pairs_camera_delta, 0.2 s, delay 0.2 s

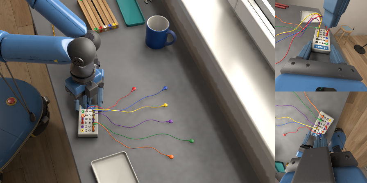R -156 32 1364, -5 60 80, -75 50 -43, 5. L -154 52 1442, 1 97 -25, -100 0 -7, 60. Camera 1205, 6 -61 -79

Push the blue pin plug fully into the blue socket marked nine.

R: position x=-14 y=+16 z=+10 rotation rx=+0.0 ry=+2.2 rz=+3.4 grip=-4 | L: position x=-1 y=+5 z=+7 rotation rx=+1.7 ry=+0.1 rz=+0.0 grip=-10
